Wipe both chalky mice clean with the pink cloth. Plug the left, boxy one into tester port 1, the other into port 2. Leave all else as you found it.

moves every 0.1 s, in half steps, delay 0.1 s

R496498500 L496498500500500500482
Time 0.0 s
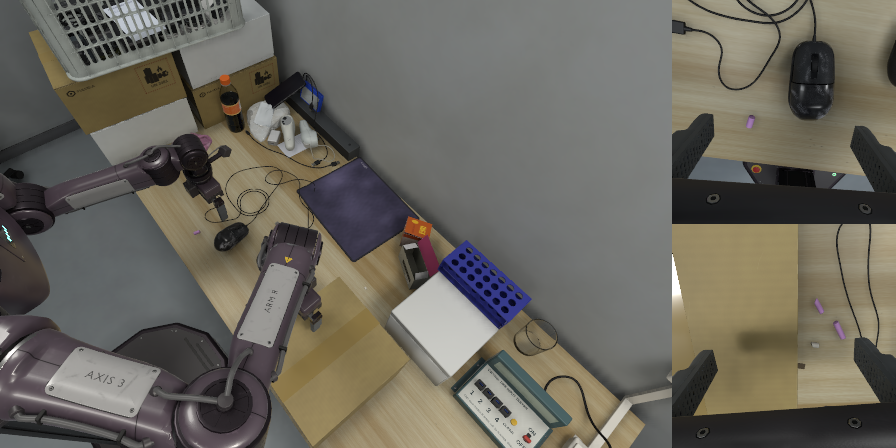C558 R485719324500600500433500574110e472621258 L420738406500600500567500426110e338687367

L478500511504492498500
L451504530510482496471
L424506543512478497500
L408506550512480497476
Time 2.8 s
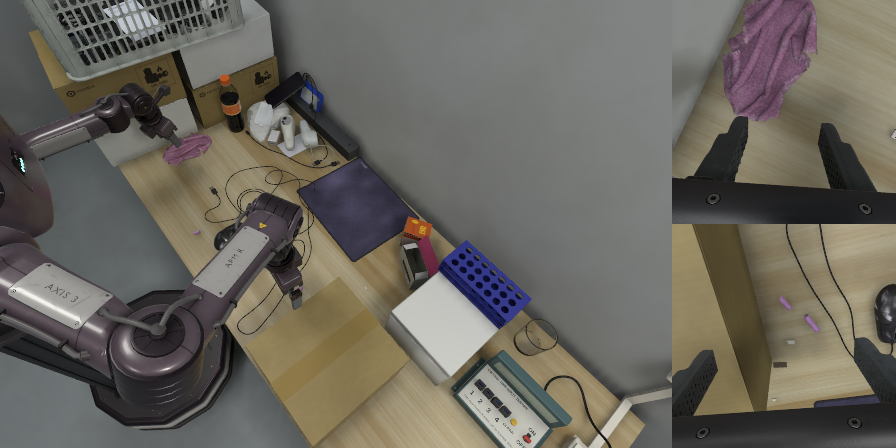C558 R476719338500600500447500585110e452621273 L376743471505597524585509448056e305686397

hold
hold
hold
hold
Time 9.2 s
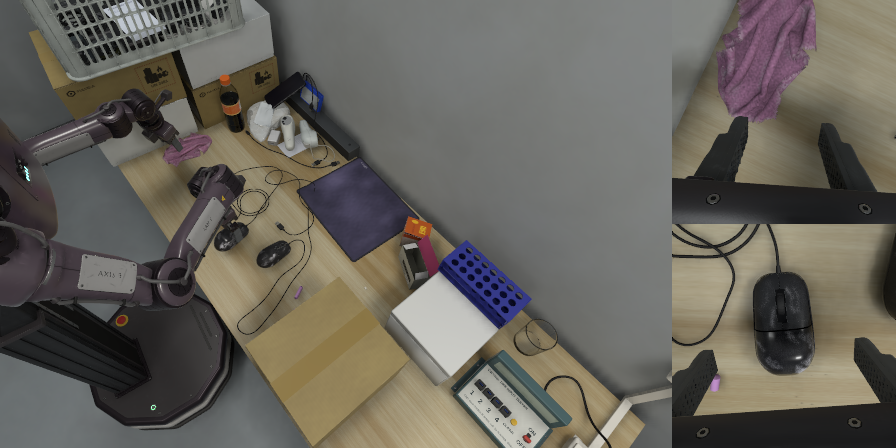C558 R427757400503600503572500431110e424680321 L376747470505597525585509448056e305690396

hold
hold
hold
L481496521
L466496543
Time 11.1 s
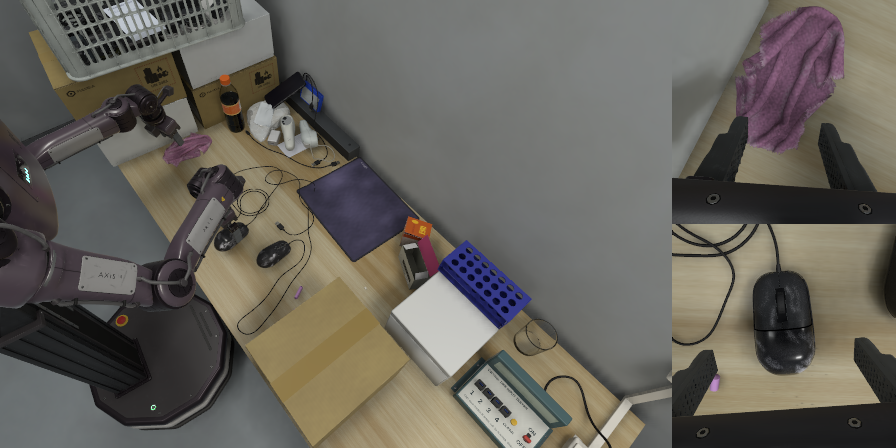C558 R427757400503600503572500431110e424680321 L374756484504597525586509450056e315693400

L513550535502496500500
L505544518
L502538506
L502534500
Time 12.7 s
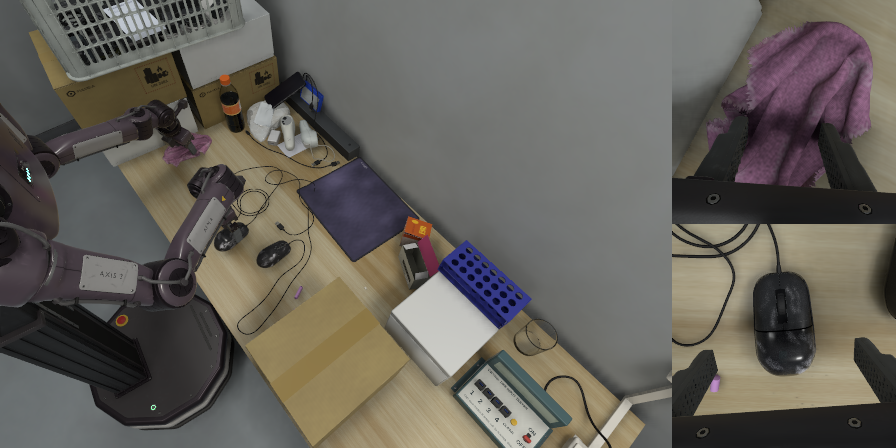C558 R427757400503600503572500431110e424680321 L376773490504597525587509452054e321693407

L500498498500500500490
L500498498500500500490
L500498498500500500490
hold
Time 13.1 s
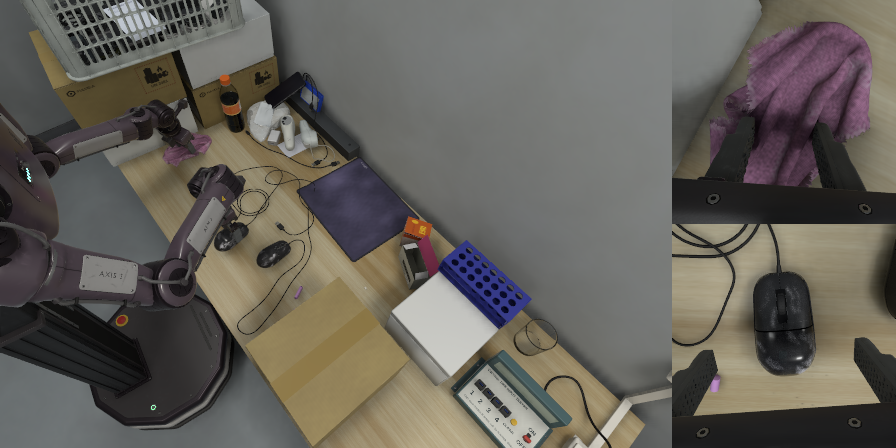C558 R427757400503600503572500431110e424680321 L376773490504597525587509452039e321693407

L498498498502500500490
L498498498502500500490
L500498498500500500490
L500498498500500500490
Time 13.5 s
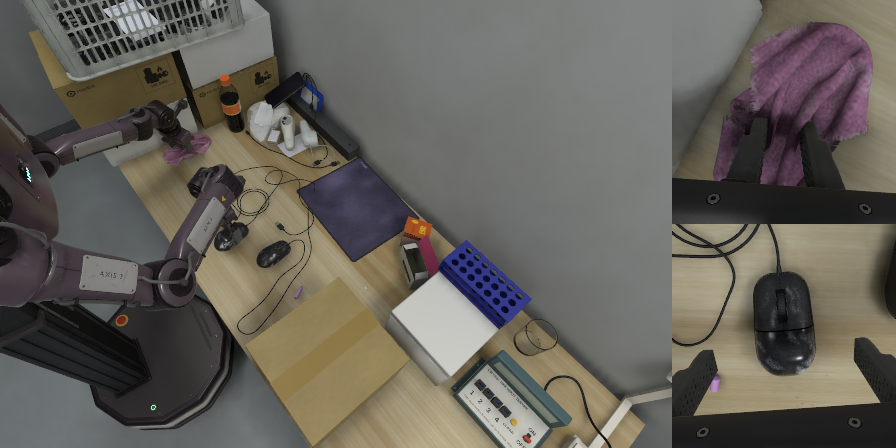C558 R427757400503600503572500431110e424680321 L376773490504597526587509452020e321693407

L500498498500500500490
L500498498500500500492
L500498498500500500495
L498498498
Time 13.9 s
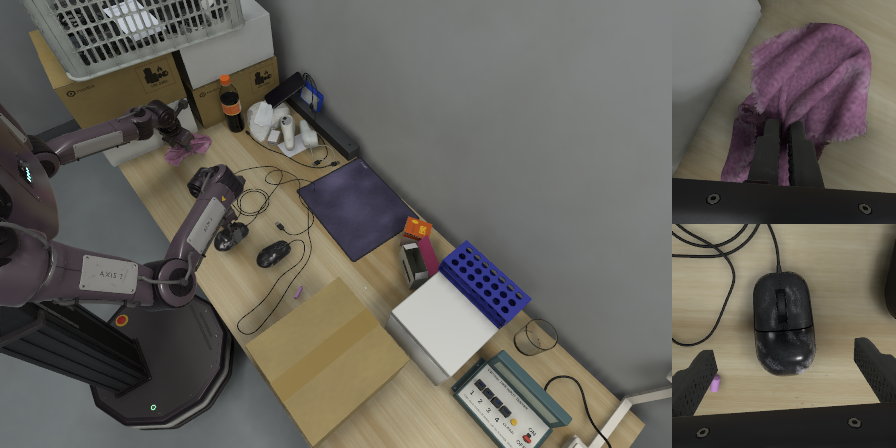C558 R427757400503600503572500431110e424680321 L376773490504597525587509452005e321693407

hold
hold
hold
R517508517500500498478 L504464492
R533514531 L509430486
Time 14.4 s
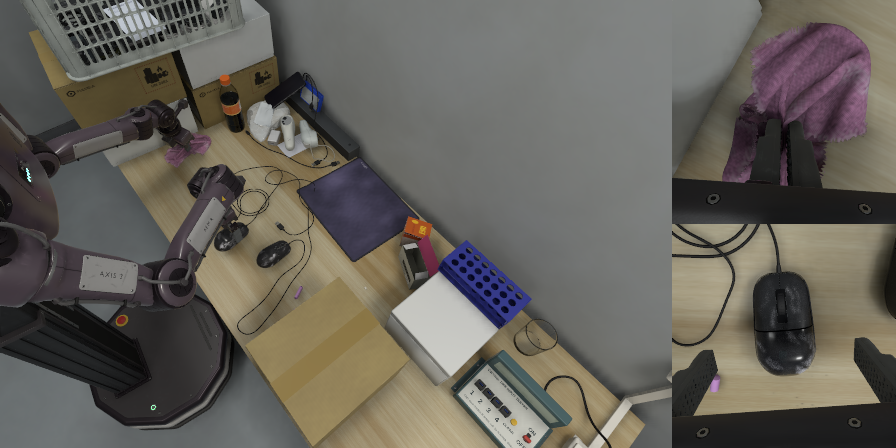C558 R428758401503600503572500431110e424680323 L376770489504597525587509452005e320693406

R525510521 L511420484
R508502506502500500500 L513420483500500498500
L531414481504504494500
L549414472508508492500
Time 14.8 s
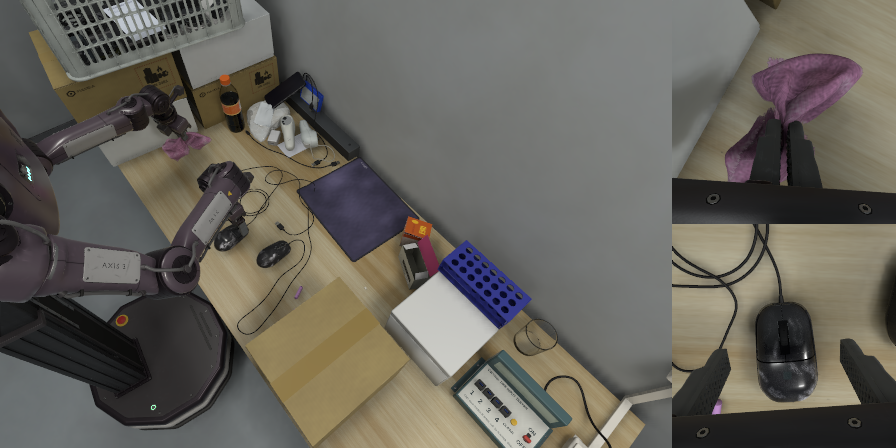C558 R431760405504600504572500431088e425678326 L381752486506596527587508451005e317693403

L554426450510510490500
L553442430508510490500
L550458414508508490500
L546466406506508492500
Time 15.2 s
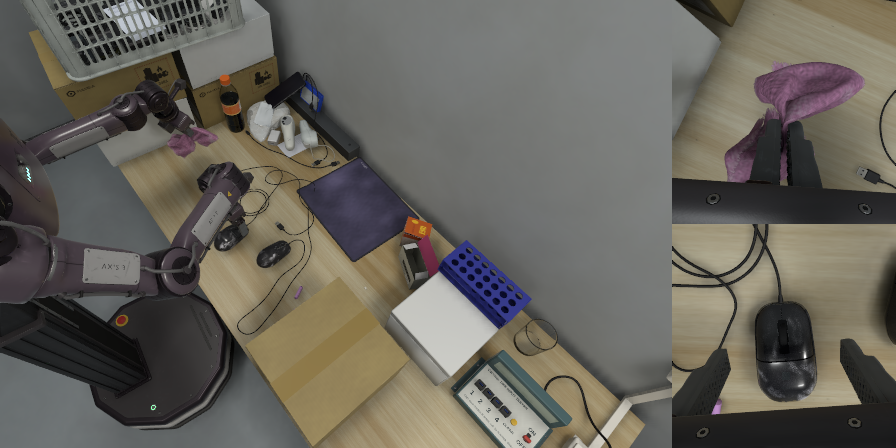C558 R431760404504600504572500431088e425678326 L391740475514594532584506446005e312692403

L540474400506508492500
L538480397506508492500
L534488393504508492500
L533492391504508492500
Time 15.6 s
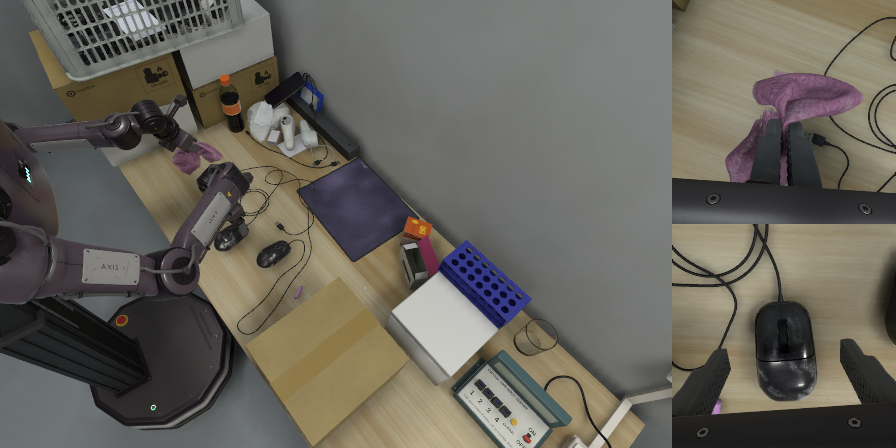C558 R431760404504600504572500431088e425678326 L401735450522591536581504441005e300687419

L531496391504508494500
L528498395504506494500e558464608
L524504397504506492500e576462595
L518508399506508492500e589468568
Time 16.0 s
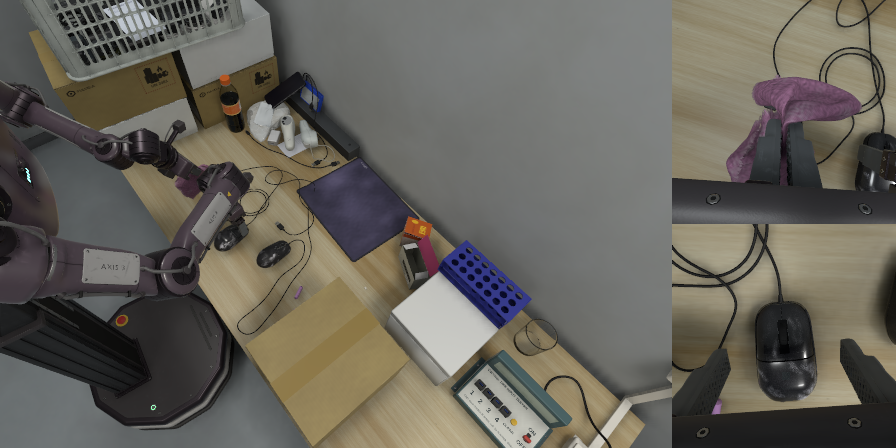C558 R431760404504600504572500431088e425678326 L406735428528588539578503438005e312678444

L514514395504508494500e602474544
L512520394506510492500
L502534398506510490500
L488550407508512490500
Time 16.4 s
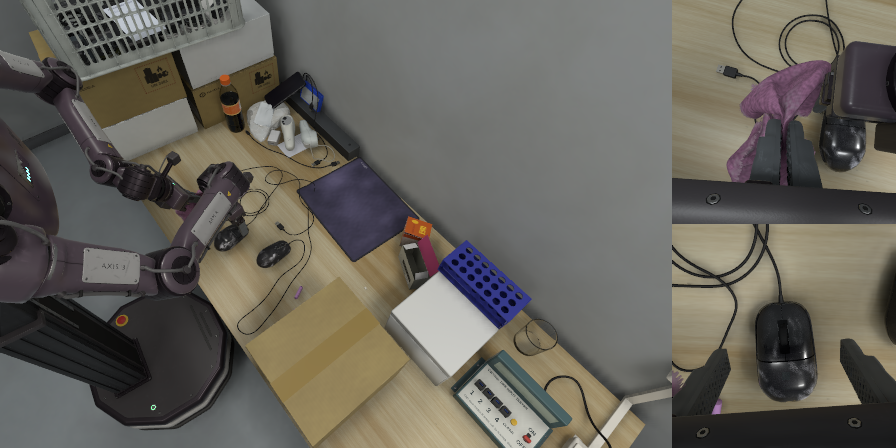C558 R431760404504600504572500431088e425678326 L408740407535584542575501434005e337672451

L483542435508510492500
L491518474
R498498498
hold
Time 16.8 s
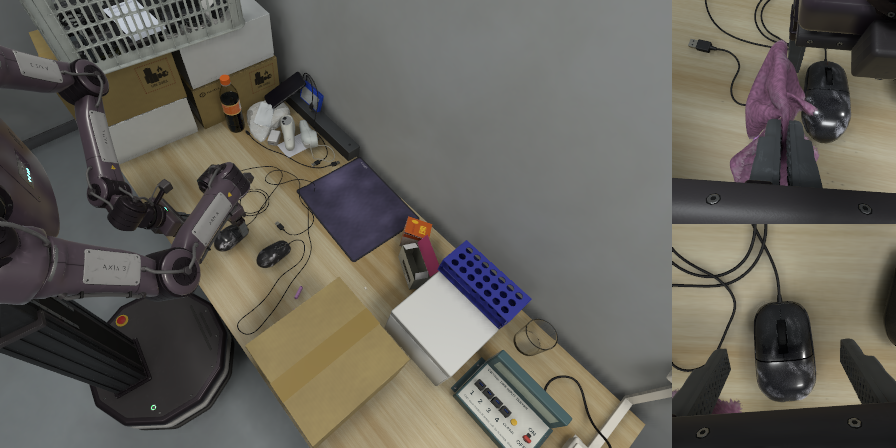C558 R432760404504600504572500431088e425678326 L406746399540581543572502431005e349670449

hold
hold
hold
hold
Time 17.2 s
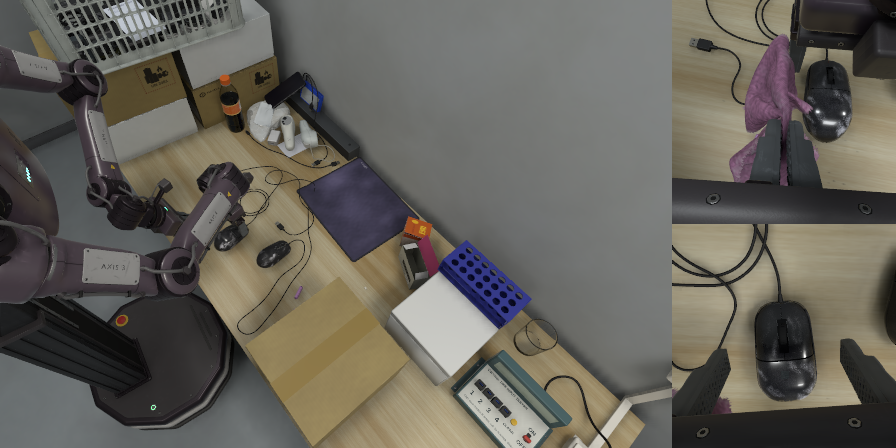C558 R431760404504600504572500431088e425678325 L406746399540581543572501431005e348671449

L498498498
hold
hold
hold
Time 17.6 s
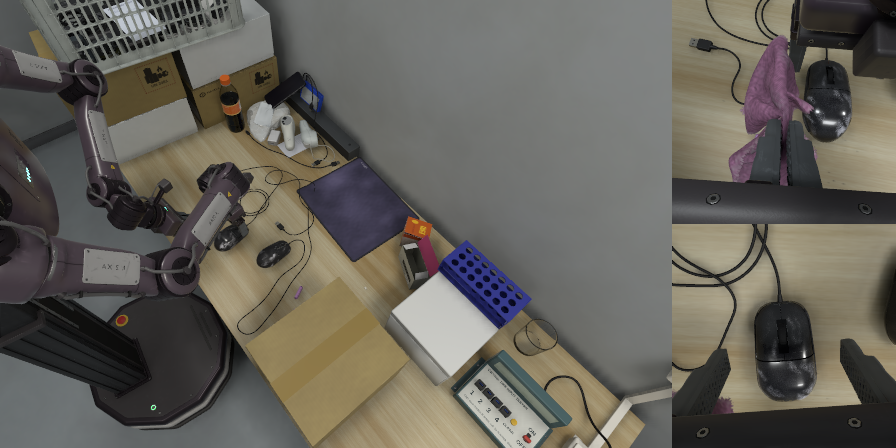C558 R431760404504600504572500431088e425678325 L406746399540581543572501430005e348671449

hold
hold
hold
hold
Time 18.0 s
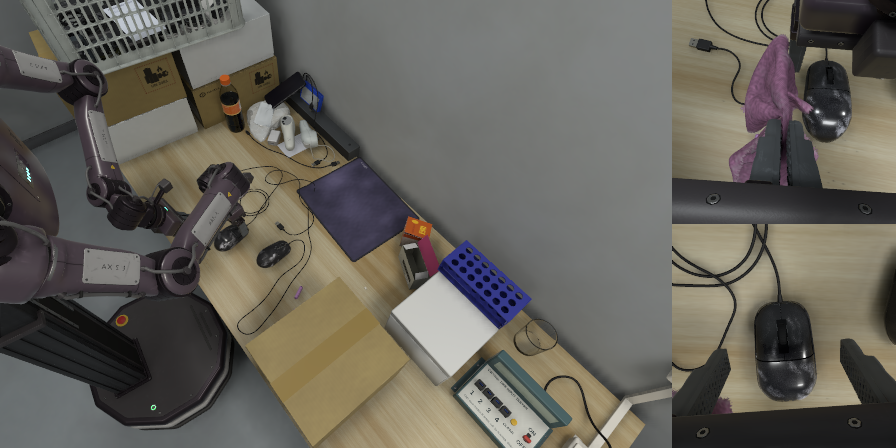C558 R431760404504600504572500431088e425678325 L406746399540581543572501430005e348671449

hold
hold
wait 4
R500534500500502500500
R502566502
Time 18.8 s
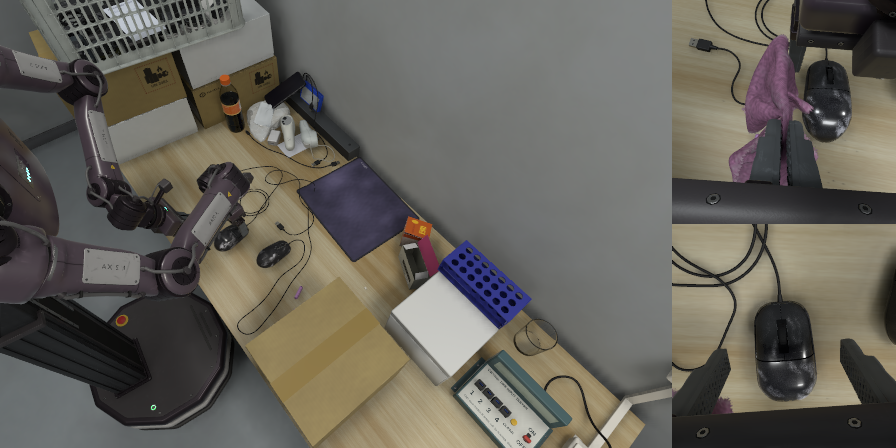C558 R431760404504600504572500431088e425678325 L406746399540581543572501430005e348671449

R502568502
R500552502
R498528498
hold
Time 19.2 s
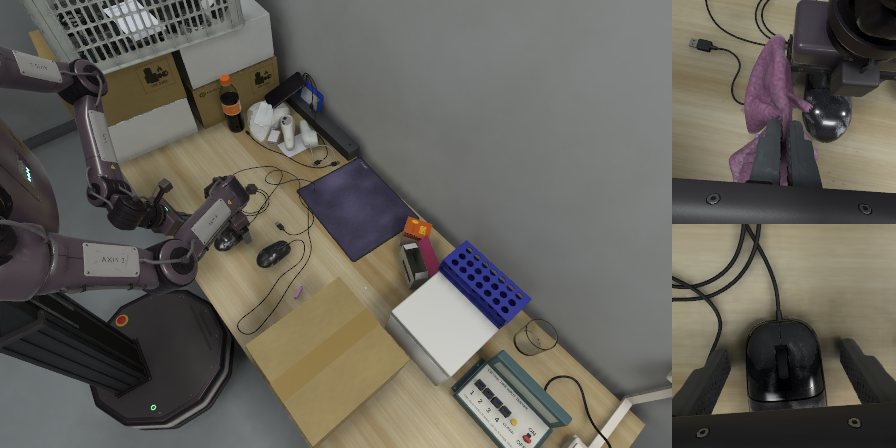C558 R432774405504600503572500430088e423678329 L406746399540581543572501430005e348671449

hold
R500498498500502500460
R500498498500502500460
R498498498500500500460
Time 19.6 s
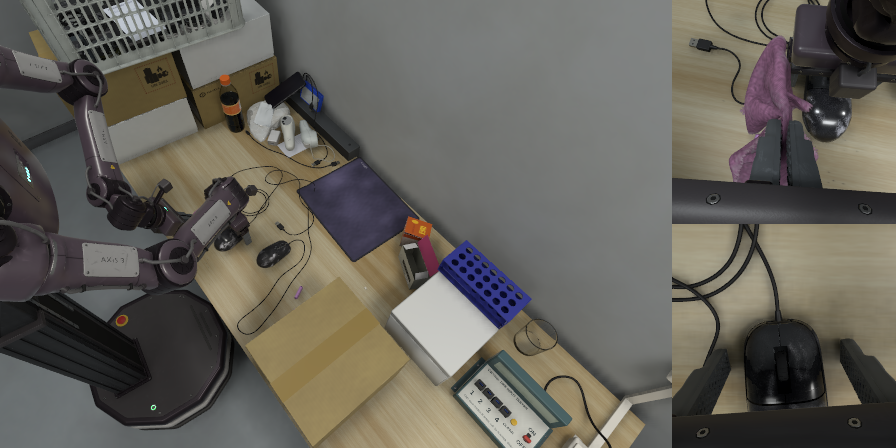C558 R432774405504600504571500429088e423678329 L406746399540581543572501430005e348671449

hold
R498498498500500500465
hold
hold
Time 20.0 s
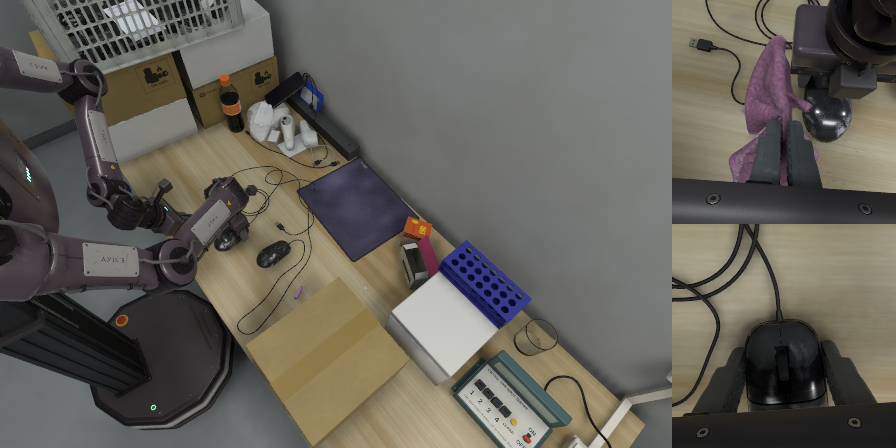C558 R432774405504600503571500430057e423678329 L406746399540581543572501430005e348671449

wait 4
L531524485
L561550475500502500500
L565560473
L557560478
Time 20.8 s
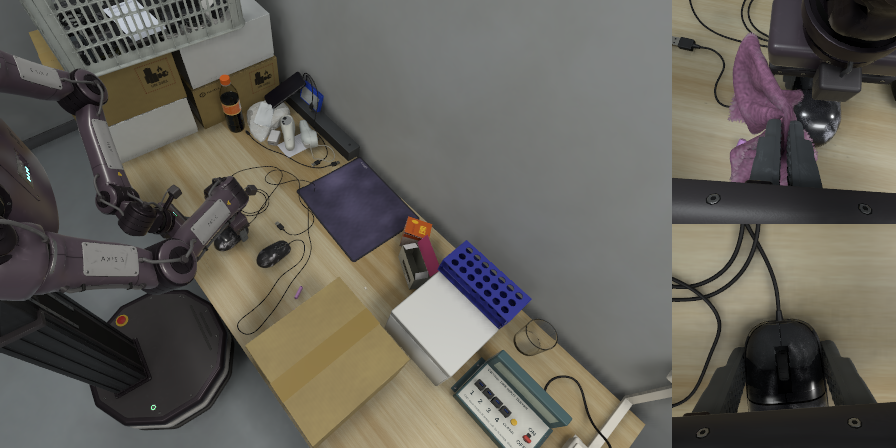C558 R432774405504600503571500430057e423678329 L414753396540581543572502430005e348678439

L536558490
L518552501500502496500
L525524523510502488500
L532498541519500481500
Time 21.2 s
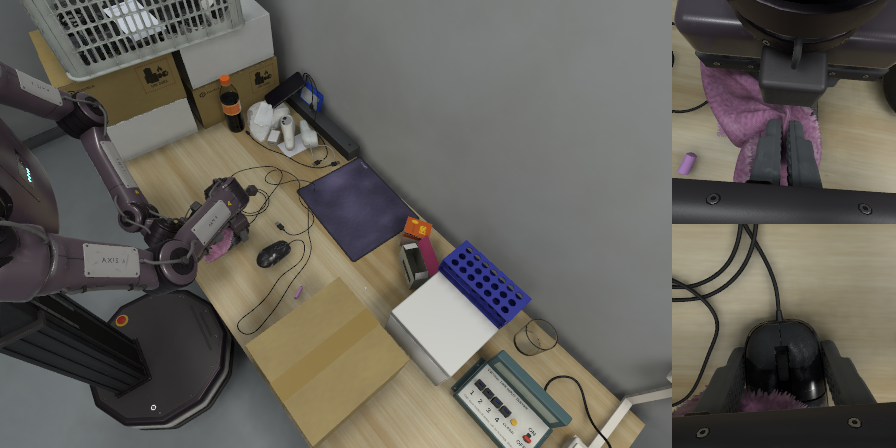C558 R432774405504600504571500430057e423678329 L422765395542580544571501430005e350681432

R498498498500500500500 L512496549515500487500e529478521
L476504537504500496500e497486532
L456510498492500510500
L454518462481500519500
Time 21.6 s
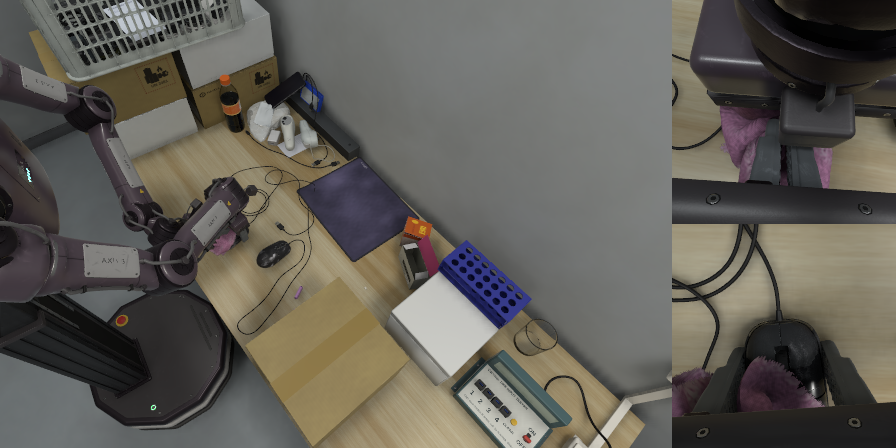C558 R432774405504600504571500430057e423678329 L424764402548572549571501430005e353678436

L470524443485500517500
L496522446
L528508461
L549492486502502498500
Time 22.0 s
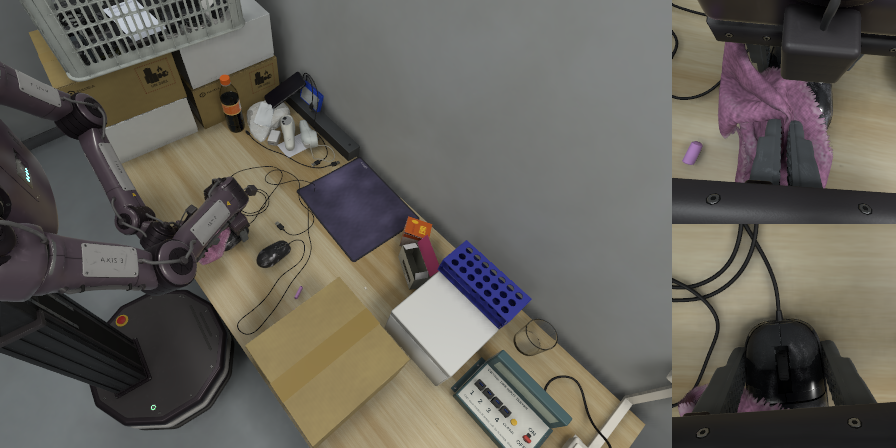C558 R432774405504600504571500430057e423678329 L418767392541581543571501430005e348683431

L559484516510502488500
L559484534519500481500
L543494524515500487500
L526508499504500496500
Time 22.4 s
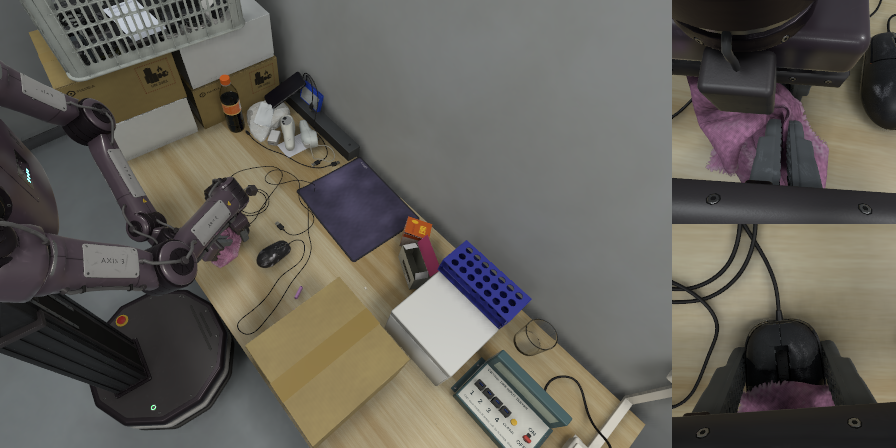C558 R432774405504600504571500430057e423678329 L431764394547573549571502430005e357681426

L517526481490500510500
L509542476481500519500
L479532471485500515500
L452514462
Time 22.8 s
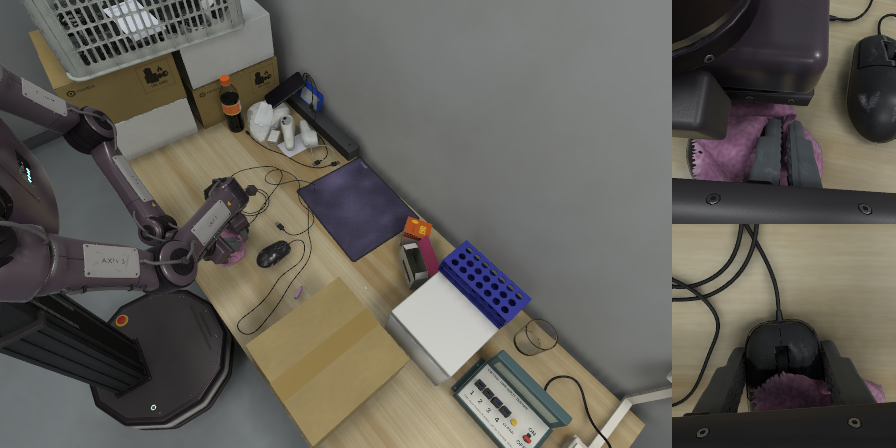C558 R432774405504600504571500430057e423678329 L435769391542579545571502430005e355684421

L431504471
L422502489
L433502513e482492537
L451502530
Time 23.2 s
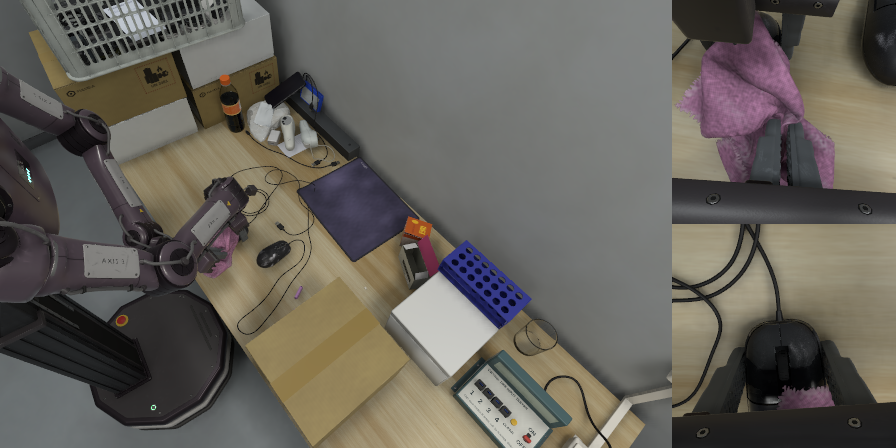C558 R432774405504600504570500429057e423678329 L422771384541581542571501429005e350685423

L462498536
L468498543
L484498557
L503498570
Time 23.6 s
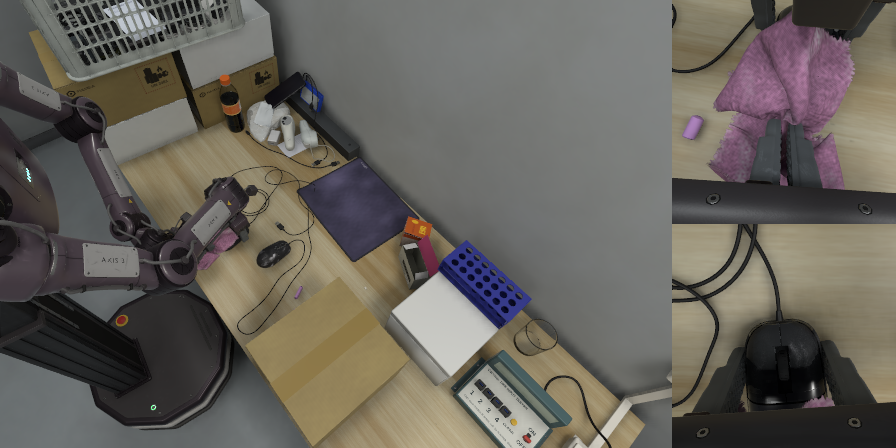C558 R432774405504600504571500430057e423678329 L413771392540581543571502430005e347683431

L525496571
L538496558
L525496531
hold
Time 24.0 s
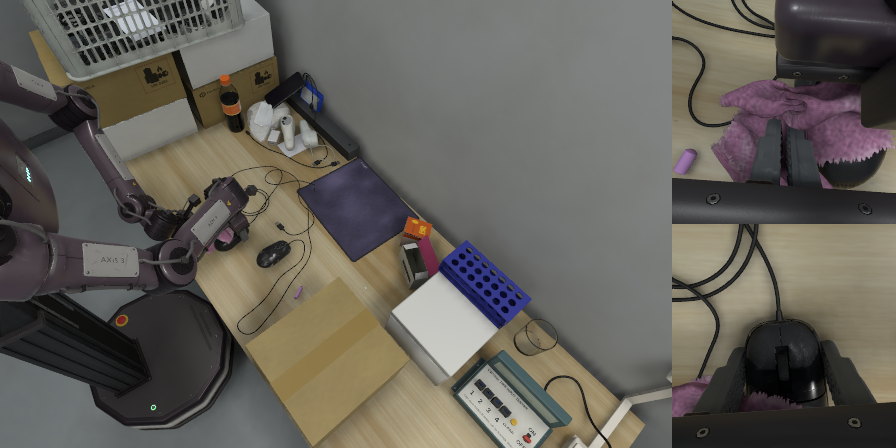C558 R432774405504600503571500430057e423678329 L417771407540581543571502430005e341681438

L500498498
hold
hold
hold
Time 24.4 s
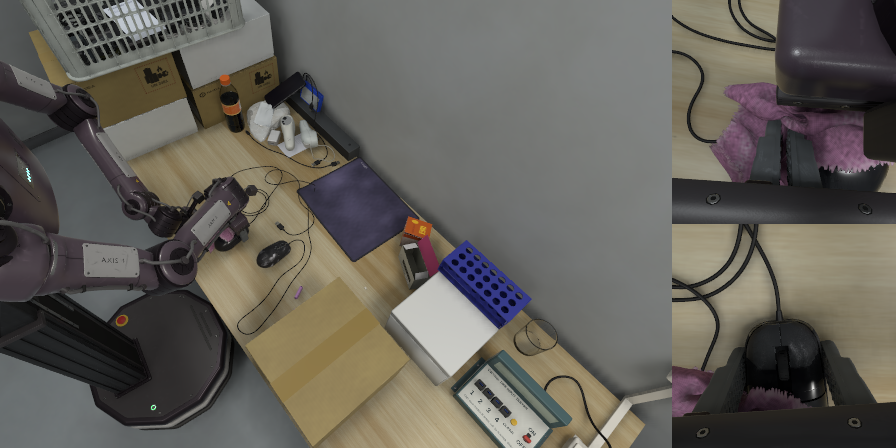C558 R432774405504600504571500430057e423678329 L418771408540581543571502430005e341681438

hold
hold
hold
hold
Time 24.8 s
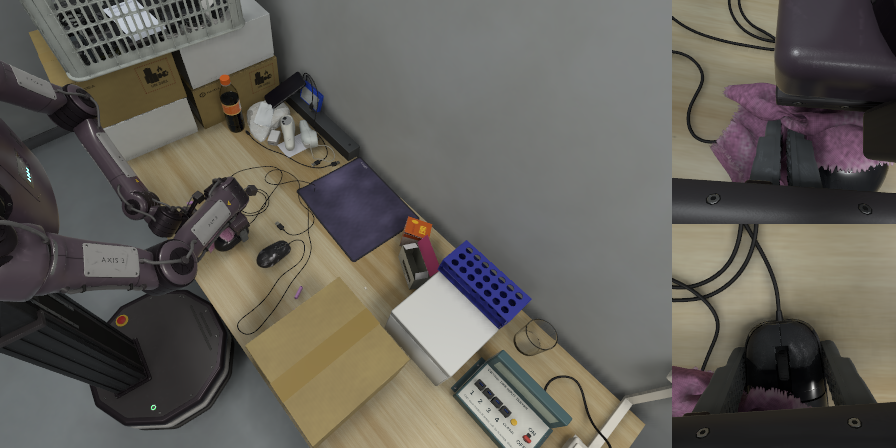C558 R432774405504600504571500430057e423678329 L418771408540581543571502430005e341681438

hold
R498500500500500500531 L484454493
L470412489500502500500
L464408499498510504500
